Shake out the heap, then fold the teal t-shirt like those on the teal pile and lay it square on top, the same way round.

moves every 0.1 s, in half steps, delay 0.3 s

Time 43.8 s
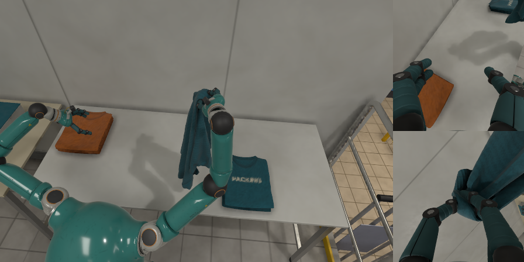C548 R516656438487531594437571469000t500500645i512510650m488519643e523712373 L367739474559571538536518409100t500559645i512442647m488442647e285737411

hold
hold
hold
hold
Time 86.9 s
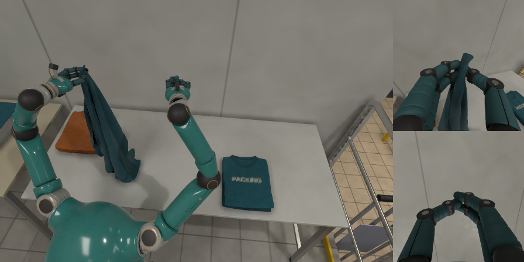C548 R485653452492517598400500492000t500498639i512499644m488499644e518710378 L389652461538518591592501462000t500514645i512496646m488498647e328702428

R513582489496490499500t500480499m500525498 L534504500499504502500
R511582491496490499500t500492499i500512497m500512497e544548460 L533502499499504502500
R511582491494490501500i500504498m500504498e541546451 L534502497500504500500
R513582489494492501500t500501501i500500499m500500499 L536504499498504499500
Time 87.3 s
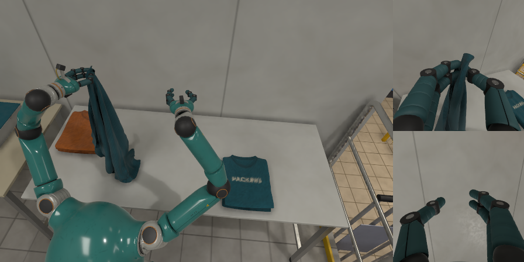C548 R488671450486520597401501485064t500457644i512539650m488538650e531724372 L397653461540518590591501459000t500514645i512496646m488498647e333701429

R513582489496492499500 L534504500498504499500
R514582491496490499500t500502501 L533502499500504500500
R513582489496490499500i500499499m500499499 L533504499500504500500
R513580489496490499500 L534504497500504500500
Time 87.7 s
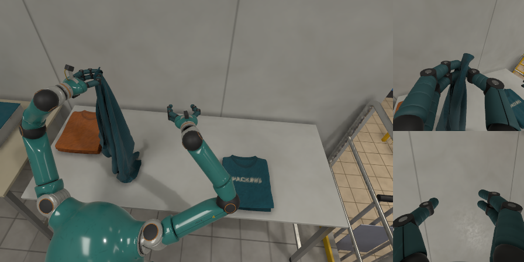C548 R490689448480523595402501479075t500453644i512545648m488545648e540734360 L405654461543519588590500457000t500514645i512496646m488498647e338700429

R514580491496490499500 L534502497500504500500
R514582491496490499500i500499500 L536502499500504500500
R513582489496490499500t500501500i500499500m500499500 L534502500500504500500
R513582489496492499500 L533504499500504500500
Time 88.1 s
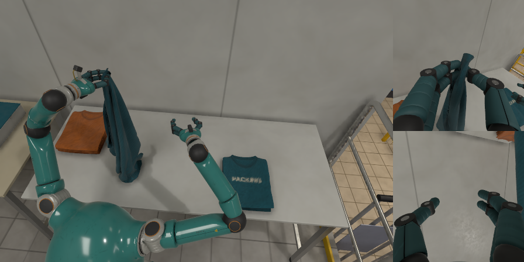C548 R493707446474525593404501472072t500455645i512544647m488544647e543739342 L413654461545519587589500454000t500514645i512496646m488498647e342699430

R513582489496492499500 L533504499500504500500
R513582489496490499500 L536502499499504502500
R514582491496492499500 L536502499499504502500
R513580489496492499500 L534502497500504500500
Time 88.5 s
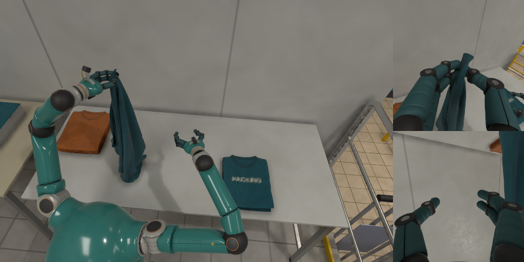C548 R495726444468529590406501466071t500456645i512543647m488543647e539734324 L420655461548519586587500452000t500514645i512496646m488498647e347699430

R511580488496490499500 L533504499498504499500
R510582490496490499500 L534504500500504500500
R511580491497492498500 L533502499500504500500
R510564493497494498500 L528502498e528504506
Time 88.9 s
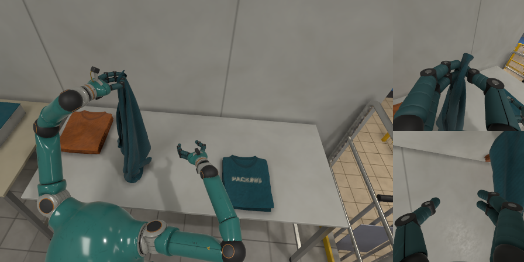C548 R498744442462531587408500460071t500456645i512543647m488543647e537734318 L428656460550520584586500449000t500514645i512496646m488498647e352698430

R506548495498494499500 L521500498500502500500e526508509
R502528497 L510502500500502500500
hold
hold
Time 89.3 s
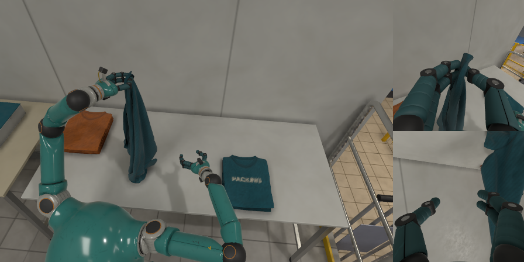C548 R500759440458534584411500455071t500456645i512543647m488543647e538737317 L435656460552521583585500447000t500514645i512496646m488498647e358699431

hold
hold
hold
hold
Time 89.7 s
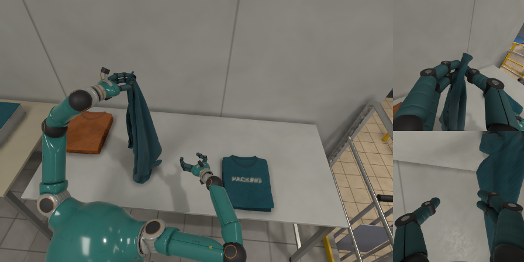C548 R500761440457534584411500454071t500456645i512543647m488543647e538737317 L435656460552521583585500447000t500514645i512496646m488498647e358699431

hold
hold
hold
hold
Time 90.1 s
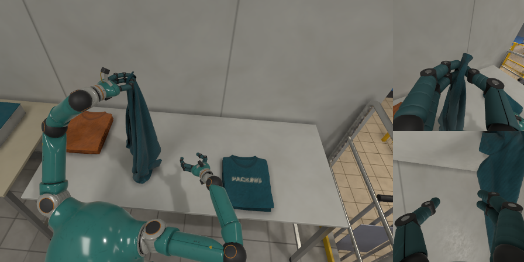C548 R501761440457534584411500454071t500456645i512543647m488543647e538737317 L435656460552521583584500447000t500514645i512496646m488498647e358699431

hold
hold
hold
hold
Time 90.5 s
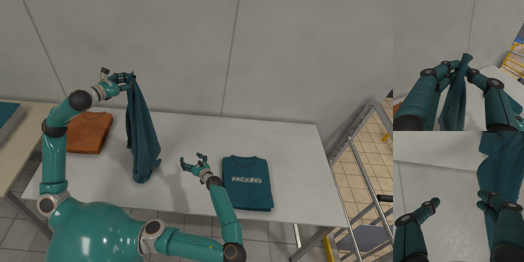C548 R501761440457534584411500454071t500456645i512543647m488543647e538737317 L435656460552521583584500447000t500514645i512496646m488498647e358699431

hold
hold
hold
hold
hold
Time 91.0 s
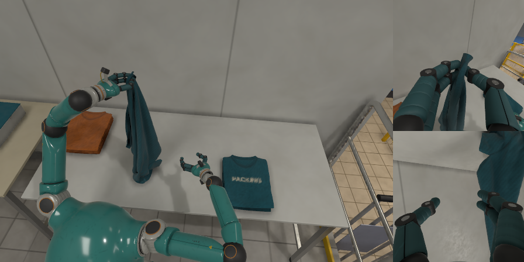C548 R501761440457534584411500454071t500456645i512543647m488543647e538737317 L435656460552521583584500447000t500514645i512496646m488498647e358699431

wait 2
B499499500
B494497502
B485493506
B475488510
B465483513
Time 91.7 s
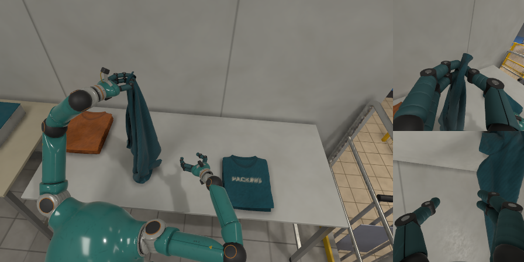C548 R501762440457534583411500454071t500456645i512543647m488543647e538737317 L435657460552521583585500447000t500514645i512496646m488498647e358699430

B457479516
B452476519
B447473521
B444471522
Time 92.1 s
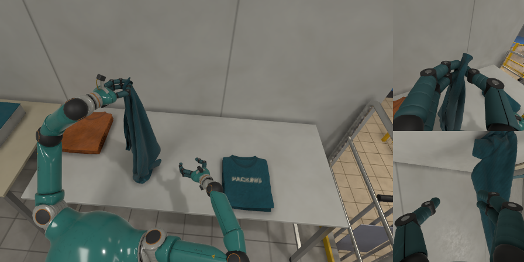C548 R499761427453534582413500450071t500456645i512543647m488543647e542737306 L433657445549521585587500450000t500514645i512496646m488498647e357699412

B442470523
B441470523
B442471522
B446473521
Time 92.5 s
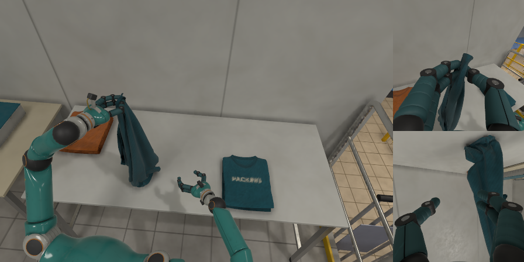C548 R498761406448534578417500445071t500456645i512543647m488543647e548737289 L431656419543521588590500456000t500514645i512496646m488498647e357699382

L500500503 B450475520
B455478517
B462481514
B471485511
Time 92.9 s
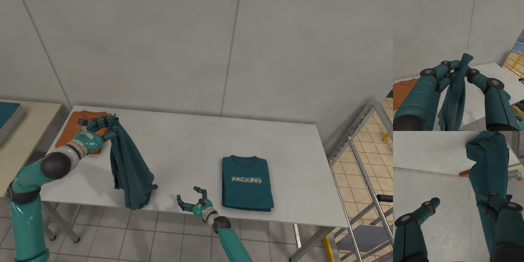C548 R498761387443534575420500440071t500456645i512543647m488543647e554737275 L430656396538520590592500461000t500514645i512496646m488498647e358699359

B479489509
B488494505
hold
hold
